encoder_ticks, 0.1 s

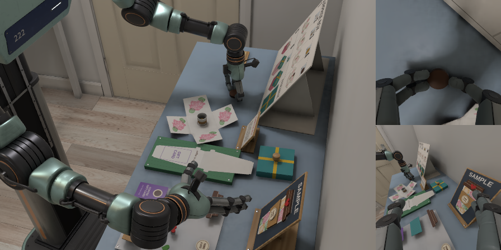R joints 30 9 62 71 -83 15, 621 -109 993, 21 88 -44, 95 -29 -13, 126, tips 0 -75 146, 12 74 147, -12 74 147. L joints 12 26 63 26 -78 116, 454 452 763, 0 0 -100, 62 -79 -1, 32, tips 0 26 129, 12 -23 131, -12 -23 131. Torso joints 820. Base. Camera 873 -691 1795, -34 63 -69, 91 42 -6
2390,2150,2759,2860,1103,2213,126,0,-75,146,12,74,147,-12,74,147,2185,2341,2763,2338,1166,3372,32,0,26,129,12,-23,131,-12,-23,131,820,0,0,2048

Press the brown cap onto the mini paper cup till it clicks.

2390,2150,2760,2860,1103,2214,126,0,-75,146,12,74,147,-12,74,147,2172,2349,2803,2346,1140,3386,17,0,23,129,12,-22,130,-12,-20,130,820,0,0,2048
